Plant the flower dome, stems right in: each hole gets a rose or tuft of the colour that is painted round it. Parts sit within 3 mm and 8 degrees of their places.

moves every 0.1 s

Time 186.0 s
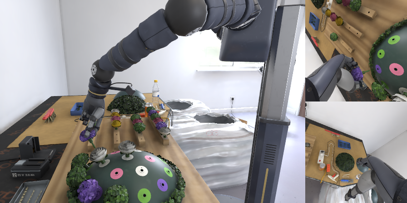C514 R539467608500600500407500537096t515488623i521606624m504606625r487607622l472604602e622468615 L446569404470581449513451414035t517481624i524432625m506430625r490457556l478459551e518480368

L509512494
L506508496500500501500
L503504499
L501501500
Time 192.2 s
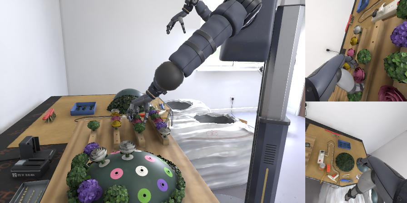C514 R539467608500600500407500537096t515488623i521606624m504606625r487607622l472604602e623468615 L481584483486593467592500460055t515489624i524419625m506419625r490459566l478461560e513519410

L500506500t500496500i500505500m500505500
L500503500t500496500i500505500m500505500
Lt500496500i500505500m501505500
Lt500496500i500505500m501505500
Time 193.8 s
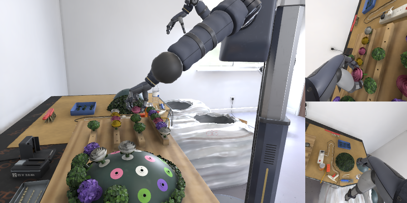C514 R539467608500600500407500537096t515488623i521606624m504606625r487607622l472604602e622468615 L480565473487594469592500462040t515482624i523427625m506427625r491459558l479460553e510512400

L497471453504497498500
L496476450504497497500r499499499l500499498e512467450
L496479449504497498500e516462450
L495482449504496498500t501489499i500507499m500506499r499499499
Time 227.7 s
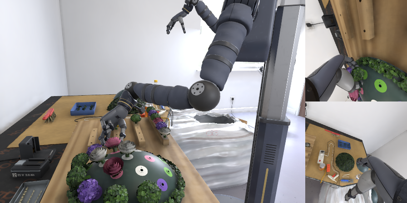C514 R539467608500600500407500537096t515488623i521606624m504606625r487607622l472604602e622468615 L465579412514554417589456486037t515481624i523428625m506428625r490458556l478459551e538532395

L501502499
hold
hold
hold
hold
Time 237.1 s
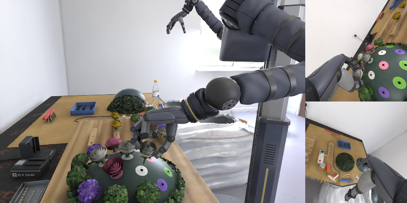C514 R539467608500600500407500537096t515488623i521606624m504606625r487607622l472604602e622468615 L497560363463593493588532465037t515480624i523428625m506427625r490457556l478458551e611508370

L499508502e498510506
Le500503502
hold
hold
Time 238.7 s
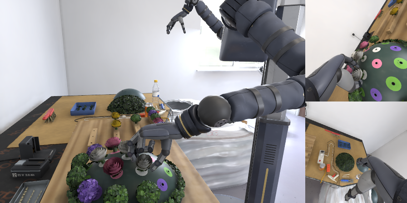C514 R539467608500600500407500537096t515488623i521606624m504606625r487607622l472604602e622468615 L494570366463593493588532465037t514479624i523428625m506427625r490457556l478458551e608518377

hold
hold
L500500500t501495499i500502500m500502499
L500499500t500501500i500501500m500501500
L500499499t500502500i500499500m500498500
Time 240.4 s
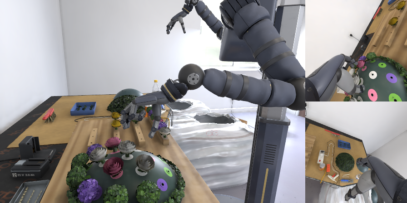C514 R539467608500600500407500537096t515488623i521606624m504606625r487607622l472604602e622468615 L489558394472595484593522470068t515495624i524412625m506412625r490459565l479461560e602531390

L500508554495495495500r500501501e488521530
L505510554495496495500e490511517
L508511552496496495500e491507509
L512512550496496495500e490507507
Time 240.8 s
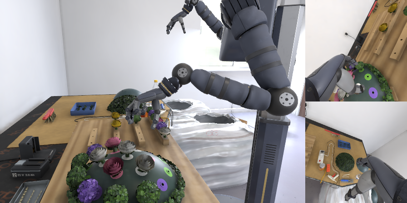C514 R539467608500600500407500537096t515488623i521606624m504606625r487607622l472604602e622468615 L491562418480595476596513475068t515495624i524412625m506412625r490460566l479461560e597537399

L516513549496496495500e489507507
L520515548496495495500e488506506
L522515546496496496500e486506505
L525515544496496496500e485506504
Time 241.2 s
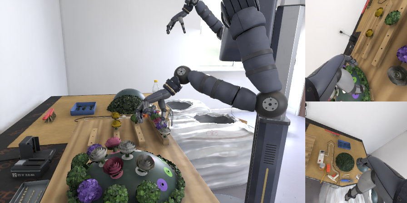C514 R539467608500600500407500537096t515488623i521606624m504606625r487607622l472604602e622468615 L499568439489594469598506481068t515495624i524412625m506412625r490460566l479461560e592540402

L528516540497496496500e488506508
L526515533498498497500e492503506
L523514525499499497500e497502505
L516512515e498501502
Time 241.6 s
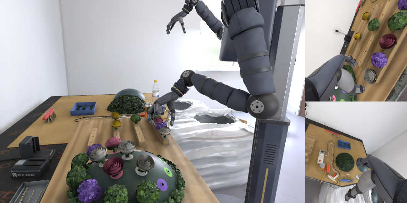C514 R539467608500600500407500537096t515488623i521606624m504606625r487607622l472604602e622468615 L510574452494593464599501485068t515495624i524412625m506412625r490460566l479461560e589542405

L509509508e498500498
L503505503e498499497
L501501501
hold
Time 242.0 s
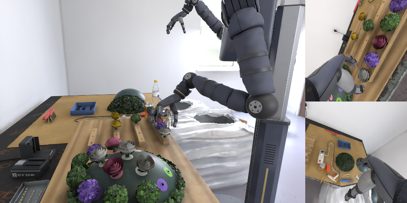C514 R539467608500600500407500537096t515488623i521606624m504606625r487607622l472604602e622468615 L513577455495593465599500486068t515495624i524412625m506412625r490460566l479461560e588542405

hold
L500506499t500494500i500504500m500504500
L500513499t500493500i500505500m500505500
L500515499i500505500m500505500
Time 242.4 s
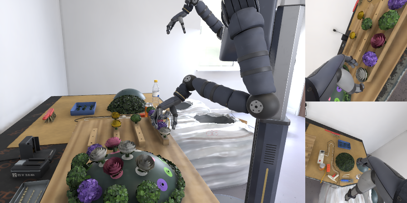C514 R539467608500600500407500537096t515488623i521606624m504606625r487607622l472604602e622468615 L513581455495593465599500485058t515489624i524416625m506416625r490460566l479461560e588542404

L500513500t500495500i500505500m500505500
L500510500t500495500i500505500m500505500
L500507500i500505500m500505500
Lt500496500i500505500m500505500
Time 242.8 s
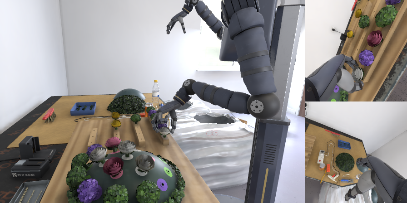C514 R539467608500600500407500537096t515488623i521606624m504606625r487607622l472604602e622468615 L513585455495593465599500486048t515485624i524422625m506422626r490460566l479461560e589541404

Li500505500m500505500
Lt500501500i500501500m500501500
Lt501496500i500501500m500501499
Lt501490499i500503499m500503498r500500497l500500498
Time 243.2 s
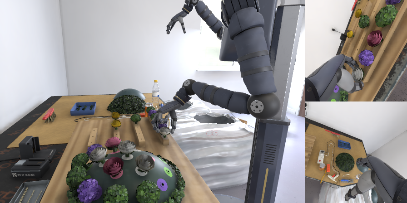C514 R539467608500600500407500537096t515488623i521606624m504606625r487607622l472604602e622468615 L513585455495593465599500485046t515485624i524423626m506423625r490460566l479461560e589541404

Lt501487498i500505499m500505498l501500497
Lm500505499r500500497
L500499500t500489499i499506500m500506500r500500497l501499497
L500494500m500506499r500500497
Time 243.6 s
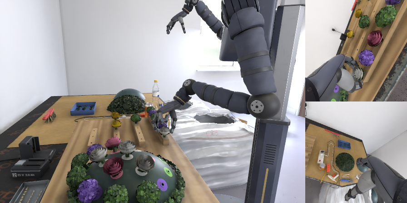C514 R539467608500600500407500537096t515488623i521606624m504606625r487607622l472604602e622468615 L513584455495593465599500485042t515482624i524424625m506425625r490460561l479460556e589541404

L500488500i499507499m500506499r500500497l500500498
L499482498r500499497l500500498
L497478494499500501500
L492478483497499501500t501489498i500504499r500499498l500499498
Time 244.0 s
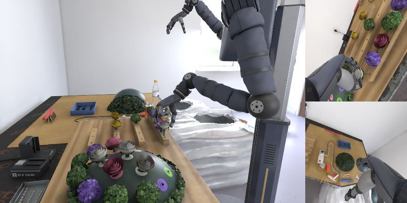C514 R539467608500600500407500537096t515488623i521606624m504606625r487607622l472604602e622468615 L512576453494593464599501486040t515481624i523426625m506426625r490459558l479460553e589541404

L486479471495498502500e490497485
L482481462493497503500t500488498i500506499m500506499r500499498l500499498e488496480
L481483459491497503500e489495480
L480484458490496504500e489493480
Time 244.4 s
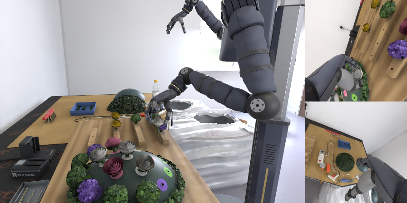C514 R539467608500600500407500537096t515488623i521606624m504606625r487607622l472604602e622469615 L504568436492588453599503490038t515480624i524427625m506426625r490458556l478459551e584540396

L480485457490496504500r499499499l500499499
L480487457491497504500
L480489457491497504500
L480491458491496504500
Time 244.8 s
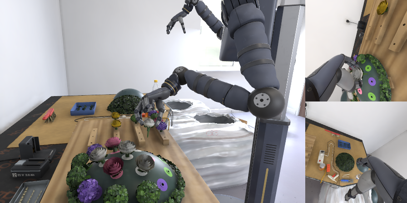C514 R539467608500600500407500537096t515488623i521606624m504606625r487607622l472604602e622468615 L495562417490580441599508494038t515480624i524427625m506427625r490457556l478458551e580535387

L481493460492497503500
L484496466494498502500e494489482
L488500473496499502500e496490485
L493504483498499501500e499494491
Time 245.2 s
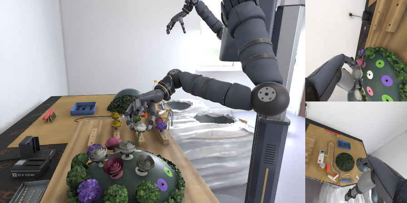C514 R539467608500600500407500537096t515488623i521606624m504606625r487607622l472604602e622468615 L489561403489575435599511496037t515480624i524427625m506427625r490457556l478458551e578531380

L497506491
L499504497
hold
hold
L500503499
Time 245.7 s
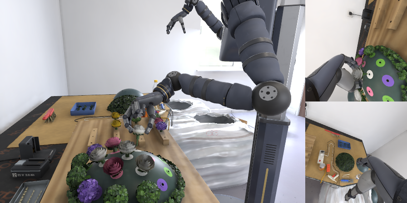C514 R539467608500600500407500537096t515488623i521606624m504606625r487607622l472604602e622468615 L488562401490575435599511497037t515479624i524427625m506427625r490457556l478458551e578530379

L500506497
L500507496
L499507496
L499508496
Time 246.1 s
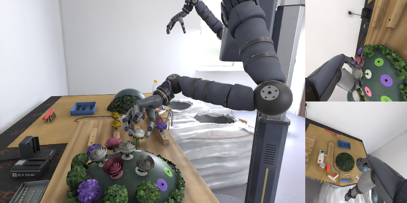C514 R539467608500600500407500537096t515488623i521606624m504606625r487607622l472604602e622468615 L488565400490575435599511497037t515479624i524427625m506427625r490457556l478458551e579530378

L499510496
L499510497
L499509497
L499506498
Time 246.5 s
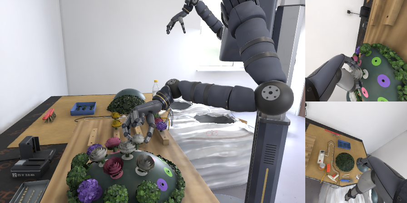C514 R539467608500600500407500537096t515488623i521606624m504606625r487607622l472604602e622468615 L488569398490575435599511497037t515479624i524427625m506427625r490457556l478458551e580530379

L499504498t502490499
L500502499
hold
hold
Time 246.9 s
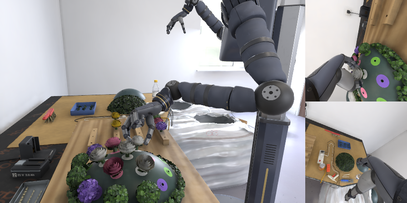C514 R539467608500600500407500537096t515488623i521606624m504606625r487607622l472604602e622468615 L488570398490575434599511497037t515479624i524427625m506427625r490457556l478458551e580530379

hold
Lt500495499i500502500m500502499
L500500500t500501500i500499500m500500501
L500499500t500502500i500499500m500498500
L500498500t500503500i500497500m500497500
L501493502t500503500i500496500m500496500
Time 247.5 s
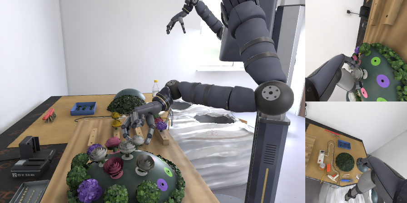C514 R539467608500600500407500537096t515488623i521606624m504606625r487607622l472604602e622468615 L488570398490575435599511497043t515483624i524425625m506424625r490457556l478458551e580530379

L502487506t500507500i500492500m500493500r500501502l500501501
L502484513t500512500i500487500m500488500r500502506l501502505
L503485521500501500500i500490500r500501504l500501504
L504491534501502499500i500495500r500501503l501502504e490512516
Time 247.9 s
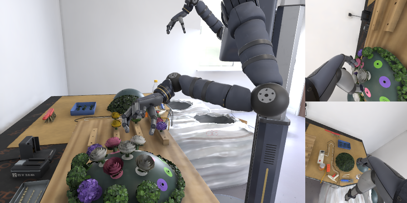C514 R539467608500600500407500537096t515488623i521606624m504606625r487607622l472604602e622468615 L489563406489575435599511496066t515494624i524412625m506413625r490459560l478460555e579532381

L505497546503503498500r500501505l501501504e488517524
L505500552504504498500l501501504e489518530
L505502553504505498500r500500504e491517532
L506504553505506497500e491515532
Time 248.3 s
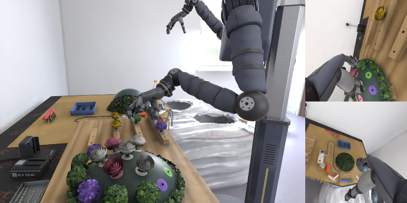C514 R539467608500600500407500537096t515488623i521606624m504606625r487607622l472604602e622468615 L491564429487579440599508490068t515495624i524412625m506412625r490460565l479461559e574539393

L506504553505506497500l500500501
L505504553505506497500
L505504553505506497500
L506505554505506497500e490508532
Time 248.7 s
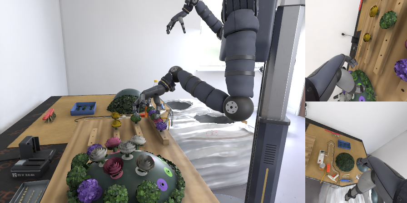C514 R539467608500600500407500537096t515488623i521606624m504606625r487607622l472604602e622468615 L494566453486584447598505481068t515495624i524412625m506412625r490460566l478461560e571545408

L506505554505506497500e481504525
L505505553506506497500e482503526
L505506552506506497500e489504531
L505506553505506497500e494503534
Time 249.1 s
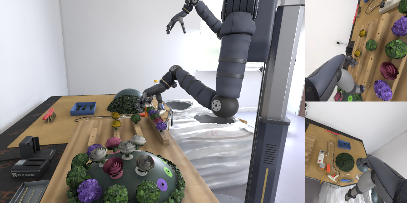C514 R539467608500600500407500537096t515488623i521606624m504606625r487607622l472604602e622468615 L496568477485588455596502473068t515495624i524412625m506412625r490460566l478461560e564547421

L505506553505506497500e495501535
L505507553505506497500e496499534
L505508553505506497500e494497532
L505508552506505498500e482495527
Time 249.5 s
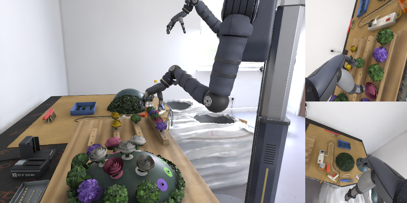C514 R539467608500600500407500537096t515488623i521606624m504606625r487607622l472604602e622468615 L498572501486592463593500464068t515495624i524412625m506412625r490460566l478461560e561546437

L505509550505504498500e471493521
L504510543503503498500e469491519
L503509534502502499500e474490517
L502508522e483492511
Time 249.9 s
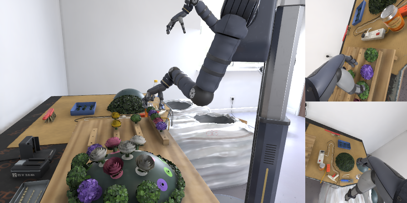C514 R539467608500600500407500537096t515488623i521606624m504606625r487607622l472604602e622468615 L500576518485593466592500461068t515495624i524412625m506412625r490460566l478461560e549542446

L501506512e491495506
L501504505e496498502
hold
hold
hold
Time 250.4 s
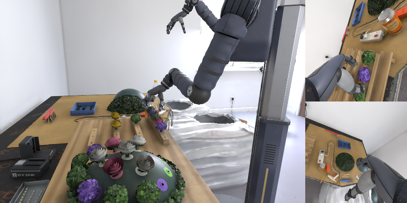C514 R539467608500600500407500537096t515488623i521606624m504606625r487607622l472604602e622468615 L500577520486593467592500461068t515495624i524412625m506412625r490460566l478461560e547541448

L500506500t500496500i500505500m500504500e494499497
L500512500t500495500i500506500m500505500e490498496
L499514499t500495500i500506500m500505500e494499496
L500513499t500495500i500505500m500505500e499500498
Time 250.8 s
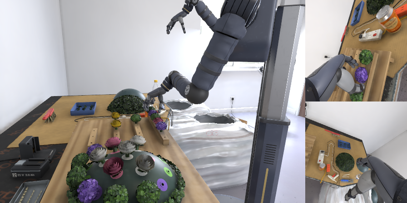C514 R539467608500600500407500537096t515488623i521606624m504606625r487607622l472604602e622468615 L500582520486593467592500461059t515491624i524418625m506416625r490460566l478461560e544541447

L500510500t500496500i500505500m500505500
L500507500t500496500i500505500m500505500
Lt500496500i500505500m500505500
Lt500496500i500505500m500505500
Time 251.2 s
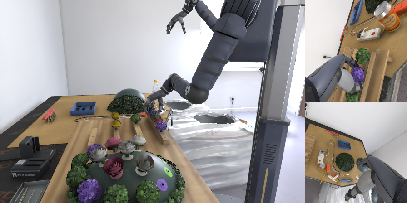C514 R539467608500600500407500537096t515488623i521606624m504606625r487607622l472604602e622468615 L500585520486593467592500461048t515486624i524424625m506423625r490460566l478461560e544541447

Lt500496500i500505500m500505500
Lt500501500i500499500m500505500
Lt500496500i500501500m500501500
Lt500491499i499503500m500502499r500500498l501499498
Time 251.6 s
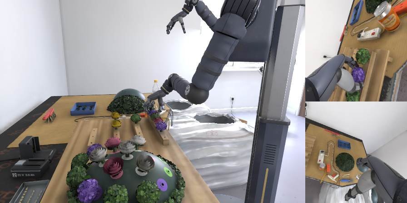C514 R539467608500600500407500537096t515488623i521606624m504606625r487607622l472604602e622468615 L500585520486593467592500461045t515486625i524425625m506426626r490460566l478461560e544541447

Lt501486498i499506499m500504498r500500497
L500499500t501488498r500500497l501500497
L500494500t501488498i500507498m500507498r500500497l501500497
L500486499i500507499r500500497
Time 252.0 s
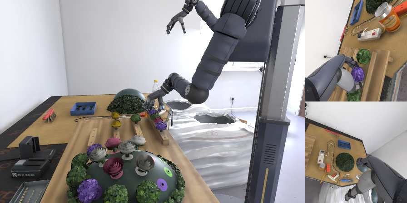C514 R539467608500600500407500537096t515488623i521606624m504606625r487607622l472604602e622468615 L500583520486593467592500461040t515482624i524427625m507427625r490460562l479461556e544541447

L499479497t500489499r500500497l500500498
L496475493r500500497l500500498
L489473482501500501500
L483474469r500499497l500499498
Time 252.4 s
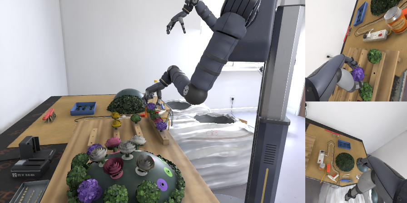C514 R539467608500600500407500537096t515488623i521606624m504606625r487607622l472604602e622468615 L497572515485593468592501461038t515481624i524428625m507428625r490460559l479460553e542540444

L481477459501499502500
L481480455502499504500e490499458
L483483452503499504500t501490498r500499499l500499499e498500454
L484485451504499504500e504500453
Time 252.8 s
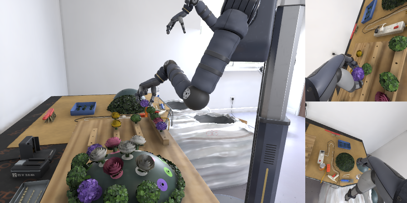C514 R539467608500600500407500537096t515488623i521606624m504606625r487607622l472604602e622468615 L489564498481594471592507462038t515481624i524428625m507428625r490459557l478459552e539541426

L486486450504499505500t501489498i499507499m499506499r500499499l500499499e505496451
L489487449503499506500e505492448
L491488449503499505500e507488447
L492490448504498505500r499499499e510484445
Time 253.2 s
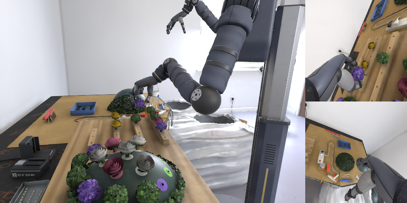C514 R539467608500600500407500537096t515488623i521606624m504606625r487607622l472604602e622468615 L483558473473594477592517464036t515481624i524429625m506429625r490458556l478458551e542537403

L494491447504498505500e513478443
L497491447503499505500e515472442
L499491447503499505500e517466442
L501492447504498505500e519458443
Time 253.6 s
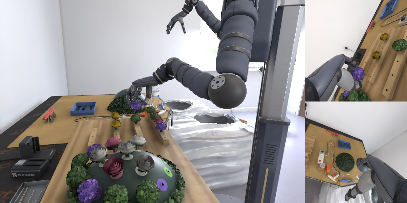C514 R539467608500600500407500537096t515488623i521606624m504606625r487607622l472604602e622468615 L482554449467592482591526467036t515480624i524430625m506430625r490457556l478458551e548525377

L503493447504498506500e520449445
L506494448503499505500e517439449
L507495453503499504500e505431458
L507497460502498504500e487425469
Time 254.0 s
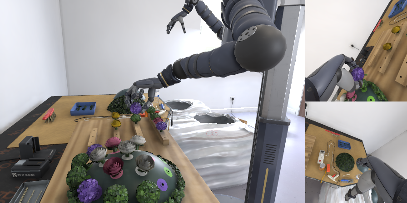C514 R539467608500600500407500537096t515488623i521606624m504606625r487607622l472604602e622468615 L484551428460591486589535470036t515480624i524430625m506430625r490457556l478458551e554498355

L507498464502498504500e464415484
L506499471502499503500e445414502
L506500478e437426520
L505499478501499502500e450446526
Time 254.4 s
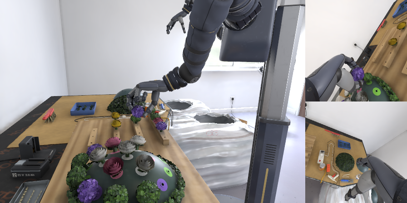C514 R539467608500600500407500537096t515488623i521606624m504606625r487607622l472604602e622468615 L487551417457589489588539471036t515480624i524430625m506430625r490457556l478458551e533463356

L506499478501499502500e471466520
L508498471502498503500e486476513
L513498459503498504500e490476511
L518499451503498505500e493484509
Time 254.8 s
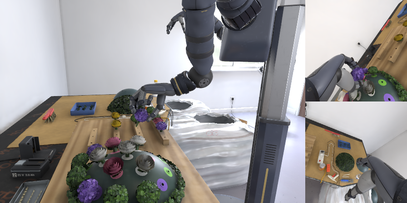C514 R539467608500600500407500537096t515488623i521606624m504606625r487607622l472604602e622469615 L491550402452587492586545475036t515480624i524430625m506430625r490457556l478458551e524450363

L520501450503498505500e498493503
L522503451504499505500e502502498
L524504452504499505500e509508492
L527506452503498505500e517514486
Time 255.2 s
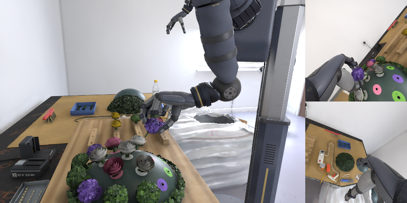C514 R539467608500600500407500537096t515488623i521606624m504606625r487607622l472604602e622468615 L501551381446584496582553479036t515480624i524430625m506430625r490457556l478458551e525449362

L529509454503498505500e518520485
L529512456504498505500
L529516459503499504500
L527521464502499503500
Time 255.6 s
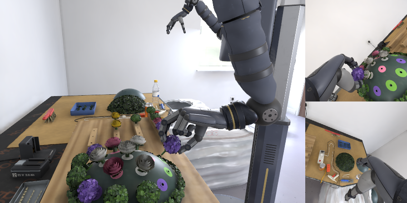C514 R539467608500600500407500537096t515488623i521606624m504606625r487607622l472604602e622468615 L514557362440580500579559483036t515480624i524430625m506430625r490457556l478458551e533459356

L521526473501499503500
L512528484501499502500
L501528495
L494525502
